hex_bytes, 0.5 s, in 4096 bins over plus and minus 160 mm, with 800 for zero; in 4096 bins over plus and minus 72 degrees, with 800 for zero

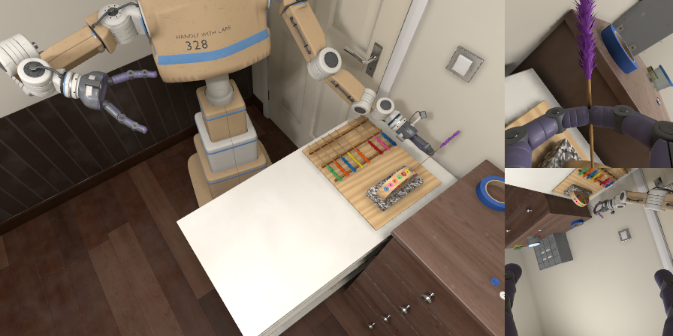R -285 572 575, 93 38 3, 10 -33 94, 126, tips 0 -74 146, 0 74 147. L 589 942 647, 67 26 -69, -27 -79 -56, 0, tips 0 7 130, 0 -6 130. Base. Camera 1062, -3 84 54, 100 4 0

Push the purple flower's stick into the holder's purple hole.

8008068018008008000008008008008008008007A27FD7FF800800800FFF800800800800800800800800800
